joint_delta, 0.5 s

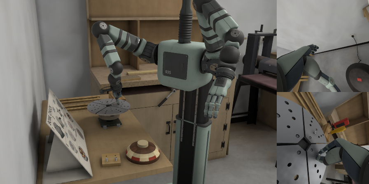R joints 126 32 20 140 64 -20 116, 210 -329 122, -18 11 -98, -63 -77 3, 1, tips 13 28 104, 13 47 106, 6 37 57, -8 35 51. L joints 159 -13 -51 131 -41 -3 -12, 416 351 319, -1 1 -100, -98 -18 0, 81, tips 13 31 88, 18 -110 90, 4 -111 90, -11 -111 88. Torso joints 819. Base. Camera 1191 690 654, -71 -63 -32, -66 75 1

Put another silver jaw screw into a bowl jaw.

R496500499501499504502499t501506498i501493498m500500500r500500500 Lt500500500i500500500m500501500r500500500 B500500500
